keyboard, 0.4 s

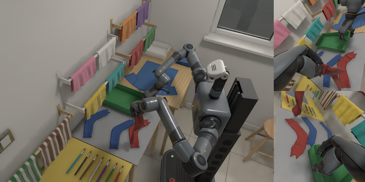R 170 1216 1166, 1 100 1, -94 1 -34, 31, tips 17 23 123, 26 70 124, 6 71 124, -15 71 121. L 77 1030 890, -1 100 0, 51 1 -86, 0, tips 19 -47 120, 25 -61 125, 6 -56 124, -13 -52 121. Base. Camera 1346, 5 68 73, 100 -7 0

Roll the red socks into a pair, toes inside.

R> a2 f16 s36 q6 x5 thumb 0 3 0 index 0 -2 0 middle 0 -1 0 L> a8 r3 s16 e14 ring 0 1 0
